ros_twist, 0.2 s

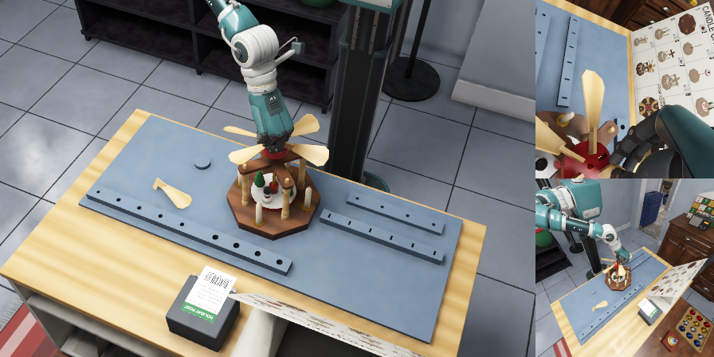R 517 -45 1057, -5 -23 -97, 51 83 -22, 0, tips 15 40 124, 24 53 125, 5 54 124, -10 43 56, -22 42 51. Base. Camera 1282 280 1948, -58 -25 -78, -41 91 1

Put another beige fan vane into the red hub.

twist: {linear: {x: 0.001, y: 0.001, z: -0.011}, angular: {x: 0.00, y: 0.00, z: 0.00}}
gripper: {position: 0.000}
thumb: {thumb_x: 0.000, thumb_y: 0.000, thumb_z: 0.000}
index: {index_x: 0.000, index_y: 0.000, index_z: 0.000}
middle: {middle_x: 0.000, middle_y: 0.000, middle_z: 0.000}
ring: {ring_x: 0.000, ring_y: 0.000, ring_z: 0.000}
little: {little_x: 0.000, little_y: 0.000, little_z: 0.000}
cmd_vel: {linear: {x: 0.000, y: 0.000}, angular: {z: 0.00}}
